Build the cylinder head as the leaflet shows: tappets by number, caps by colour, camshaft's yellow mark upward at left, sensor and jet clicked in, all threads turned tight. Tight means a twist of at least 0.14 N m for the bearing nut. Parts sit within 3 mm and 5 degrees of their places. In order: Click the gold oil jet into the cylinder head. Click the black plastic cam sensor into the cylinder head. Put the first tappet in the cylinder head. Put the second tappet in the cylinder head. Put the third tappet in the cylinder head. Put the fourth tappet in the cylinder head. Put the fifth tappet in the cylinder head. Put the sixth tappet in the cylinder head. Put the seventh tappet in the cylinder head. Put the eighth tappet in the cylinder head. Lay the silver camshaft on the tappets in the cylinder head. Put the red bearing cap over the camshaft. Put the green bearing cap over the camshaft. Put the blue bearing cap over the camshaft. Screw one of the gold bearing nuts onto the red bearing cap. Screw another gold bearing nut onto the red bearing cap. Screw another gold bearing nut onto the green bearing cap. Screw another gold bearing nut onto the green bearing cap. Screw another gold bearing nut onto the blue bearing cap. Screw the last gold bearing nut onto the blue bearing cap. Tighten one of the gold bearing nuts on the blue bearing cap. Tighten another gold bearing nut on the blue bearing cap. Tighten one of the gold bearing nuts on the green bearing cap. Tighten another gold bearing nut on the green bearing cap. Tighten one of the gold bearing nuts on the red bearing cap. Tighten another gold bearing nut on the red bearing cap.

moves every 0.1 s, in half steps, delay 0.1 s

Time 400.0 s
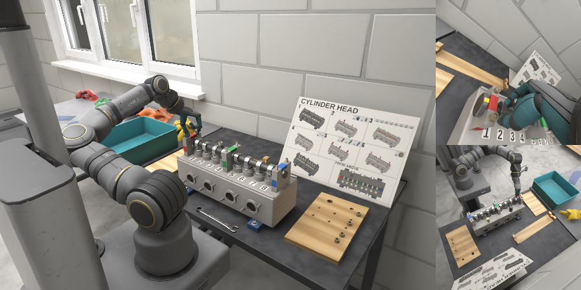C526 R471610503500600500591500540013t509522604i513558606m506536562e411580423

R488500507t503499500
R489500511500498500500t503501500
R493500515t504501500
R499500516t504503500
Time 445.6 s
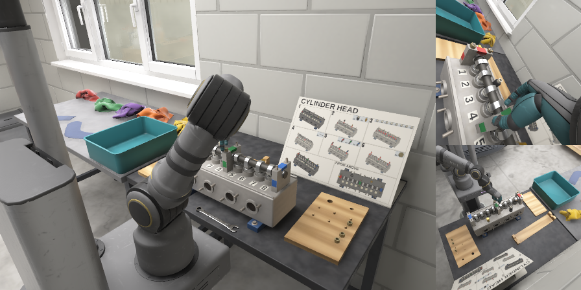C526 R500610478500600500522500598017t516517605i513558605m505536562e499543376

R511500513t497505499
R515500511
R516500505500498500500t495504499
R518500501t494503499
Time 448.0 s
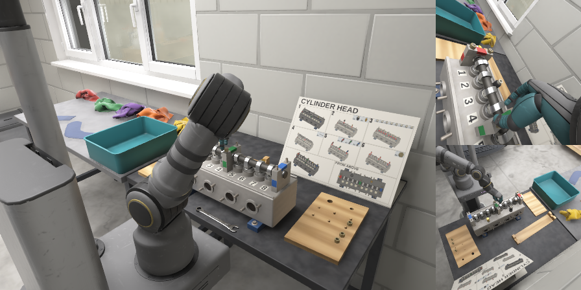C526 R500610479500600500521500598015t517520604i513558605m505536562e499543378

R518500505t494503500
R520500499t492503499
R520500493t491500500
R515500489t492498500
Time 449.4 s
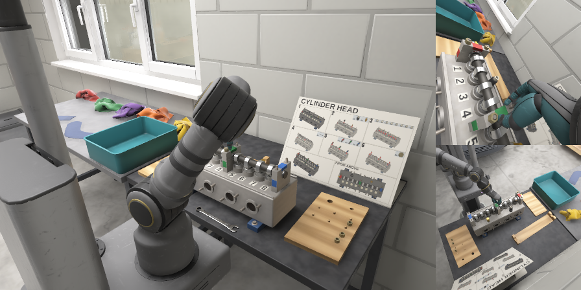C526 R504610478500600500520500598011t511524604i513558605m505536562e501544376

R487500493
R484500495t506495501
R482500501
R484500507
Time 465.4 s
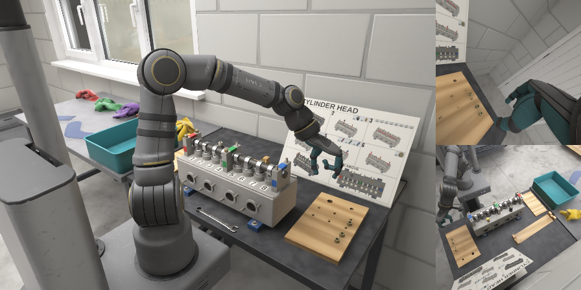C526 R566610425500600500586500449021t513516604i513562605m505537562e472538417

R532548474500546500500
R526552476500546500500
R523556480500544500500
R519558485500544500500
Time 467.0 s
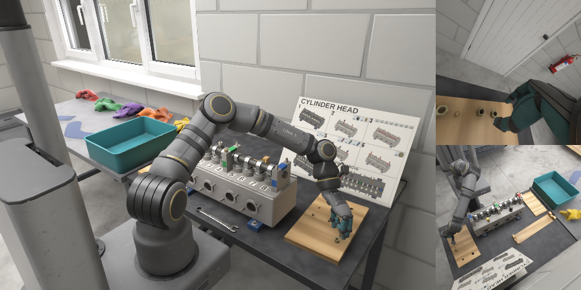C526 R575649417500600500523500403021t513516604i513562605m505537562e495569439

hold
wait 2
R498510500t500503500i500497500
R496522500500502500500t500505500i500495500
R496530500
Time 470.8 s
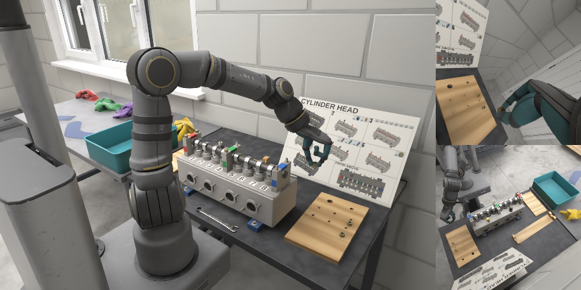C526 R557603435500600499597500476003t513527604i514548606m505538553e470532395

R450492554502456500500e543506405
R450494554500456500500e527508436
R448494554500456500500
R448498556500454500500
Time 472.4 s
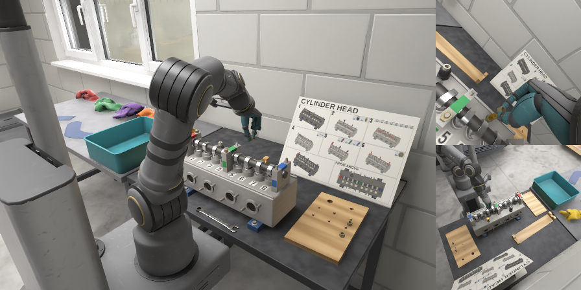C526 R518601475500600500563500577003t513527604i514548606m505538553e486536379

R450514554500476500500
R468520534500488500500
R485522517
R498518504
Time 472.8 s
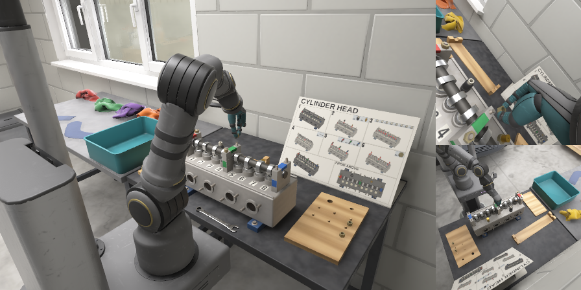C526 R510603483501600499552500586003t513527604i514548606m505538553e486535385

R502512500
R502508500
hold
hold
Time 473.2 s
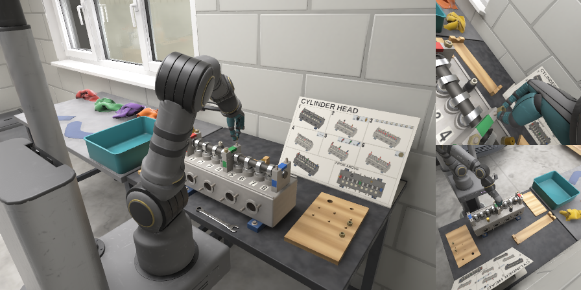C526 R510606483501600500552500586003t513527604i514548606m505538553e485534386

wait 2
R502502500
R504506500500498500500
R504508500
R504508500
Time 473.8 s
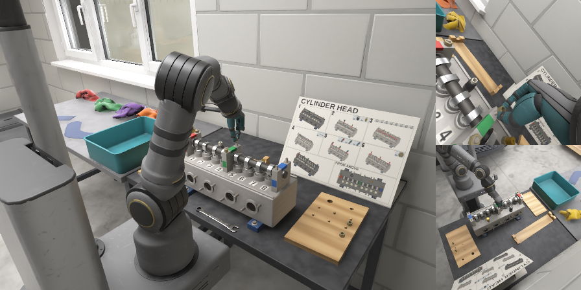C526 R510607483501600500551500586003t513527604i514548606m505538553e485534387

R502508500
R502510500
R502510500
R502510500
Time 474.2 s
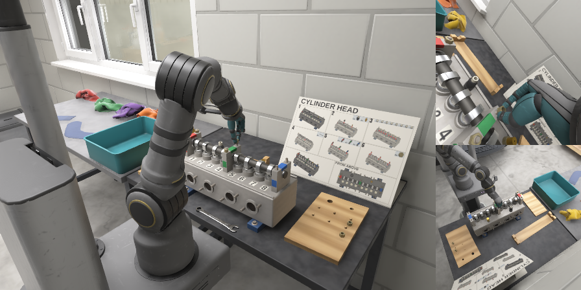C526 R510609483501600500551500586003t513527604i514548606m505538553e484534388

R502508500
R500506500
R502506500
hold
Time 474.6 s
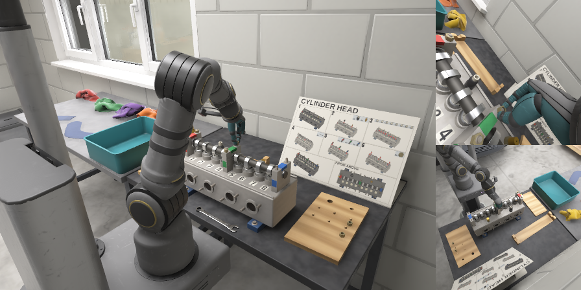C526 R510610484501600500551500586003t513527604i514548606m505538553e484534388

R500506500t503511497
R500500500
hold
hold
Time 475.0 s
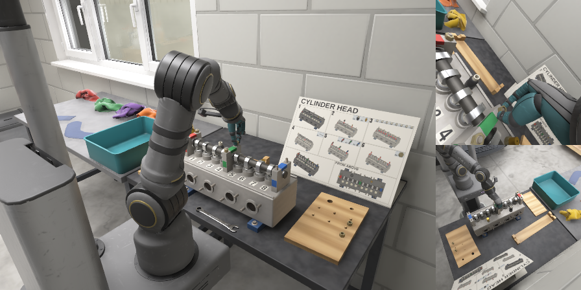C526 R510610484501600500551500586003t514527604i514548606m505538553e484534388

hold
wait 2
Rt501507498i500493498
Rt500501500i500499500
Rt500499500i500501500
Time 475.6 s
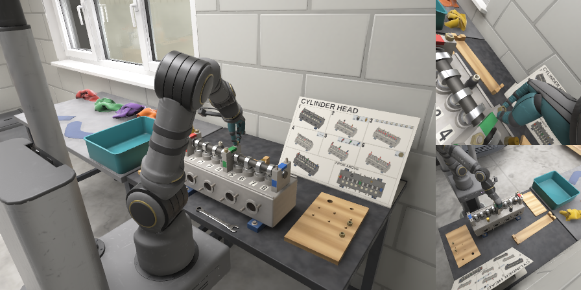C526 R510610484501600500551500586004t513527604i513549606m505538553e484534388

R502500500t500498500i500501500
Rt500498500i500502500
R502498502t500497500i500502500
R501496512t500494500i500508499m500499502
R502496524t500496500m500498504
R502496526t500498500m500499506
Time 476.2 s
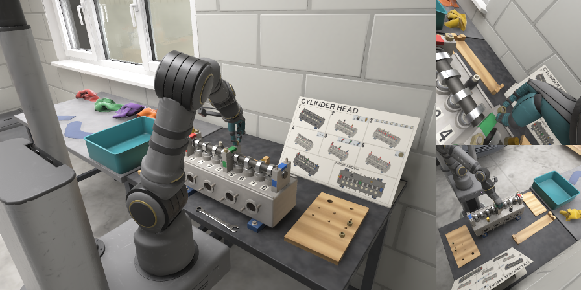C526 R510610484501600500551500586010t513523605i513552606m505538553e484534389

R502498522i499502500m500500505
R505498516m500500505
R509500515t500506499
R515500511t500508499m500500502
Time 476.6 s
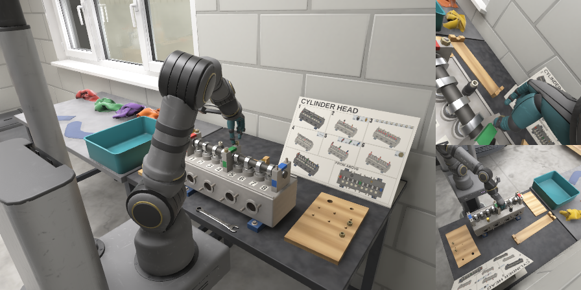C526 R510610488500600499551500586019t514515605i513558605m505536561e486535393

R519500509500498500500t498509499
R522500500t497509498
R522500494t495507498
R517500487t493504499m500500501
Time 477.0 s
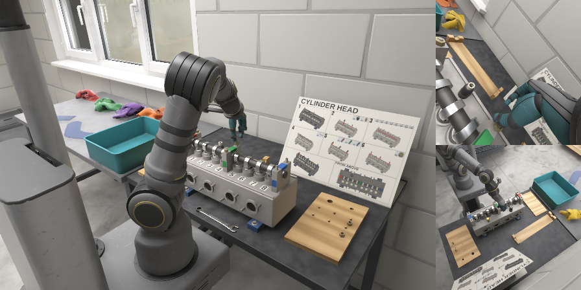C526 R512610490500600500550500586011t518524604i513558605m505536562e488536393

R511500483t493500500
R503500486t496498501
Rt500496501
R500500494t502495501
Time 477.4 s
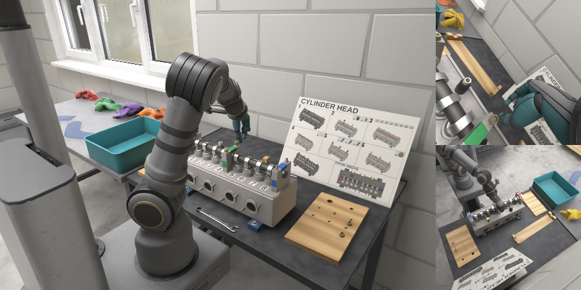C526 R514610487500600500550500586009t510526604i513558605m505536562e488536391

R498500496t503494501
R498500494t503494501
R498500494t503495501
R494500494t504496501
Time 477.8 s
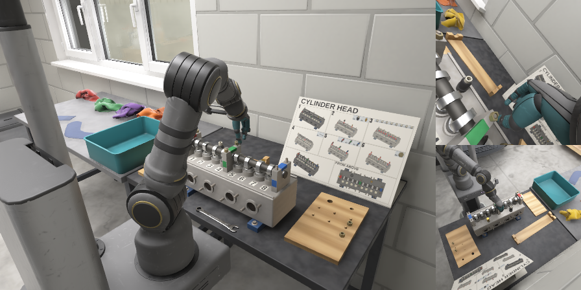C526 R514610486500600500550500586012t510522604i513558605m505536562e487535391

R490500495
R488500499t505497500
R486500503t505498500
R486498507t505500500
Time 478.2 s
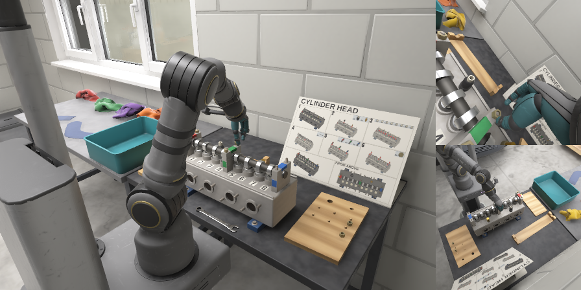C526 R513610486501600499550500587017t511518605i513558605m505536562e486535390

R489498509t505502500
R493498513t504504500
R497500514t502506500
R503500514
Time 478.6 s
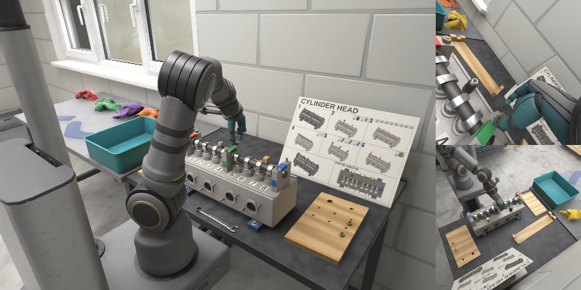C526 R510610487500600500550500587017t516517605i513558605m505536562e485535392

R509500511t499505499
R515500509t498505499
R518502505500498500500t497504499
R518500499t495502500
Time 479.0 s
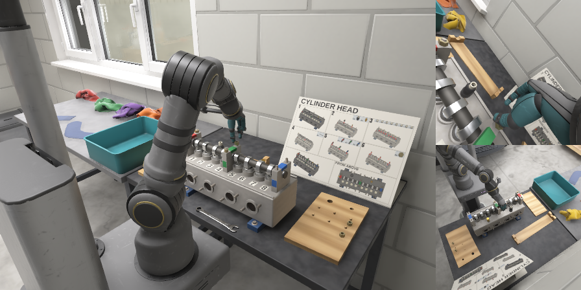C526 R511610489500600499550500586012t517523604i513558605m505536562e487536393

R518500495t494500500
R515500489t493498500
R509500485t494496500
R503502482t495495501
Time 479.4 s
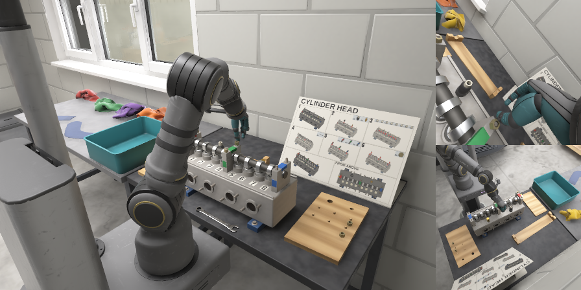C526 R514610489500600499550500587008t513527603i513558605m505536562e488536392

R497500482t496492501
R493500484t497491501
R489500491t500491501
R488500497t502494501
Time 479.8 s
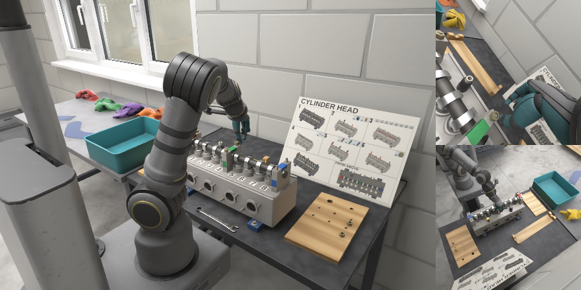C526 R514610486500600500550500587012t509522604i513558605m505536562e487535391

R488500501t503497501
R488500505t504499501
R491500509t504501500
R495500512t503503500
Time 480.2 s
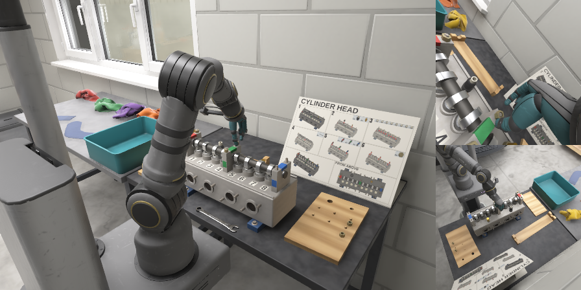C526 R511610486500600499550500587019t511516605i513558605m505536562e485535391

R497500514t503504500
R505500514500498500500t502506499
R509500511t501507499
R515498509t500507499
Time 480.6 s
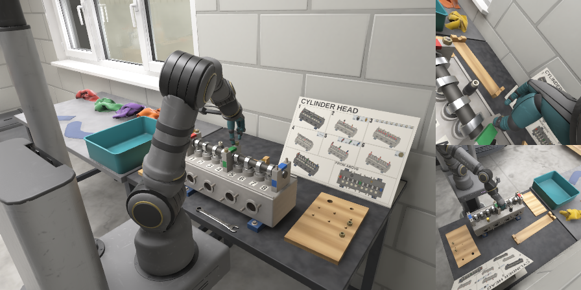C526 R510610488500600499549500587019t515515605i513558605m505536562e487535393

R519500507t498509499
R520500501t496508499
R520500495t494507499
R517500489t492504499
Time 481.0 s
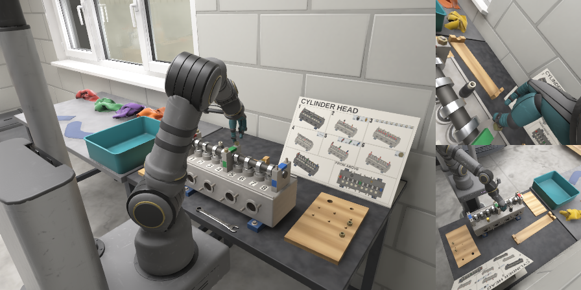C526 R512610490500600499549500587011t519523604i513558605m505536562e488536393

R513500485t491500499
R505500486t494497500
R501500490t497495501
R500500494t501495501
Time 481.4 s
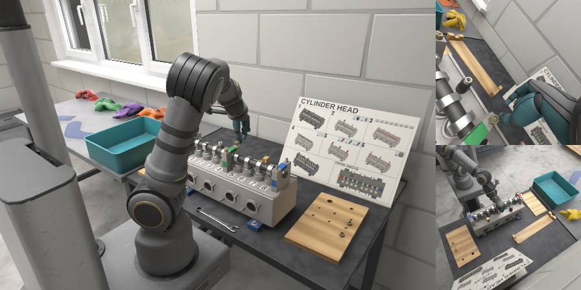C526 R514610488500600500549500587009t510526603i513558605m505536562e488536392

R498500496t503495501
R498500494t504495501
R498500494t504495501
R494500494t504495501
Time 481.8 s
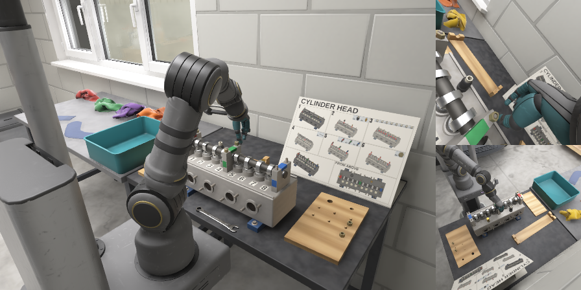C526 R514610487501600499549500587011t510524604i513558605m505536562e488536391

R492500497t504497501
R488500499t504498500
R486500501t505499500
R486500505
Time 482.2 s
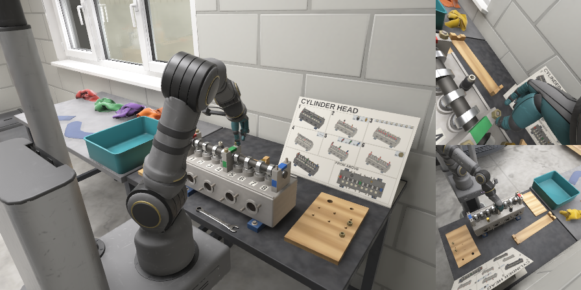C526 R513610486501600499549500587017t511518605i513558605m505536562e486535390

R489498509t505502500
R493498513t504504500
R497498514t503505500
R503500514500498500500t500505500
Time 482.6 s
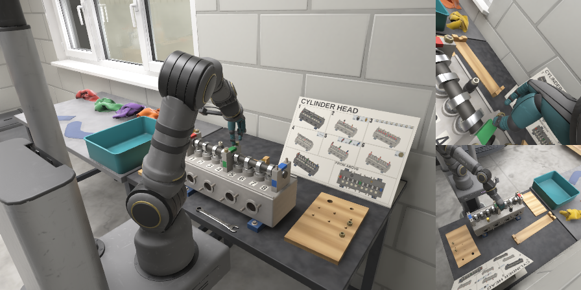C526 R510610487500600499549500587017t516517605i513558605m505536562e485535392

R509500513t499505499
R515500511t498505499
R518502505t496504499
R518502499t495502500
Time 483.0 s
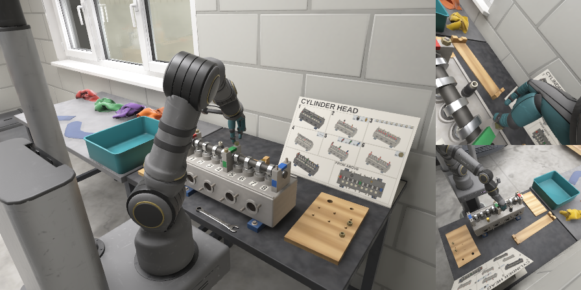C526 R511610489500600499548500588013t518522604i513558605m505536562e487536393

R518500493t494501500
R515500489t493499500
R509500485t493496500
R505502488t495494501
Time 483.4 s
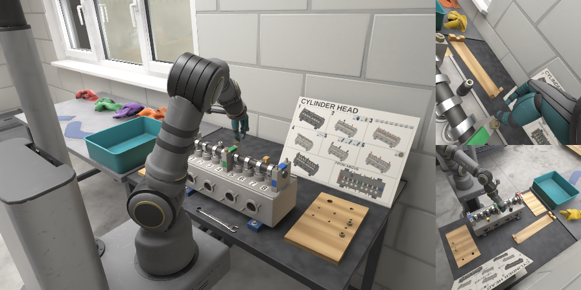C526 R514610489500600499548500588008t513527603i513558605m505536562e489536392

Rt497493501
R500500498t499494501
Rt501494501
Rt502495501
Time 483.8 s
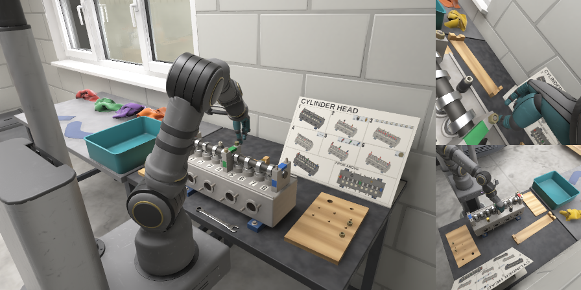C526 R514610488501600500548500588013t509521604i513558605m505536562e488536391

Rt503496501
R498500494t504496501
R495500488t504496501
R491500489t505497500
R489498493
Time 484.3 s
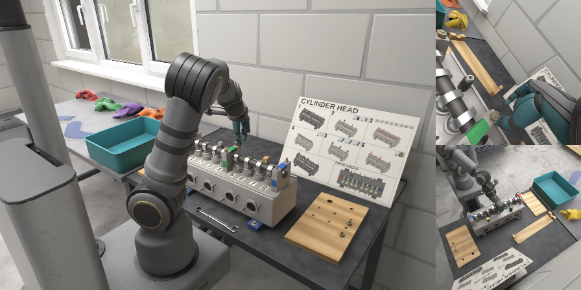C526 R514610486500600499548500588017t511518605i513558605m505536562e487535390

R488498499t504500500
R486498501t504501500
R486498507t504502500
R489500511t504504500
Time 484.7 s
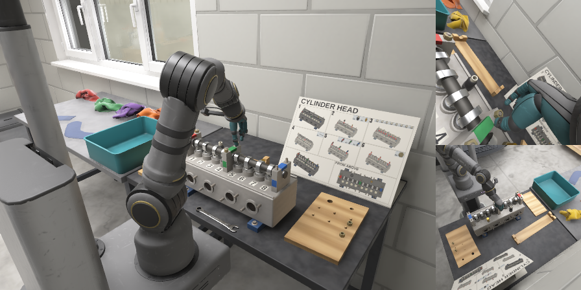C526 R512610486501600499548500588018t513516605i513558605m505536562e486535390

R495500512t502505499
R499500512
R505500512t500506499
R509500511500498500500t498505499
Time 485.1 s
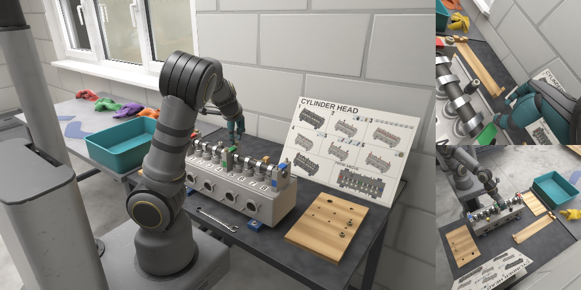C526 R510610488500600499548500588015t517519604i513558605m505536562e486535392

R513500511
R519500507t496504500
R520500501t495504500
R520500495t494503500
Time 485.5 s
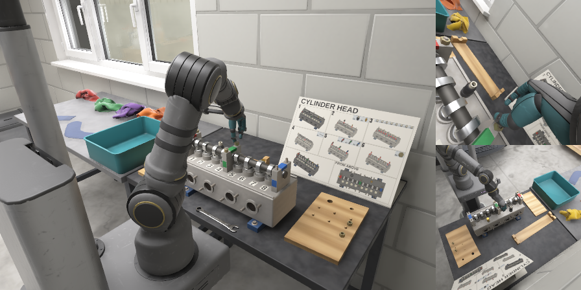C526 R512610490500600500547500588012t518523604i513558605m505536562e488536393

R515500489t492500500
R509500483
R503500482t495496501
R499500482t497494501
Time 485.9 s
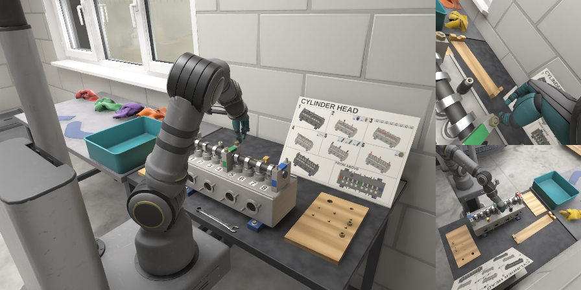C526 R514610487501600500547500588009t510526604i513558605m505536562e488536391

R493502488t500494501
R491500493t502494500
R490500497t503496500
R488500501t503498500
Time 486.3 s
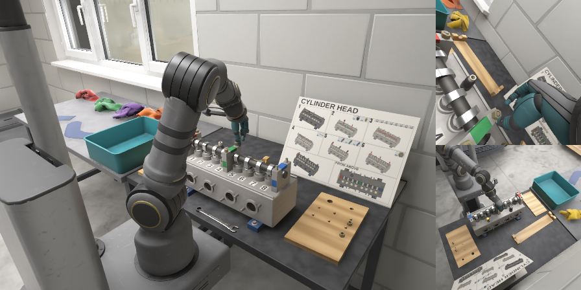C526 R513610486501600500547500588015t509520604i513558605m505536562e487535390

R486500505t504499500
R487498509t505501500
R493498513500498502500
R497500514t504504500
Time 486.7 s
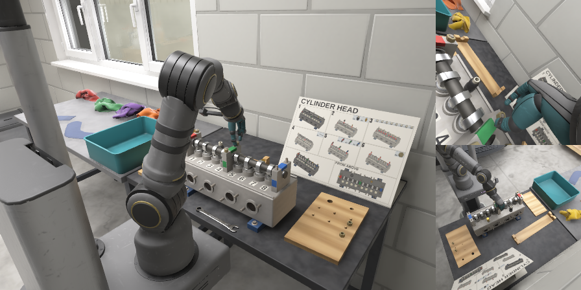C526 R510610486501600499547500588019t511516605i513558605m505536562e485535391

R505500514t503506500
R509500513t501507500
R515500511
R519500507t498507499
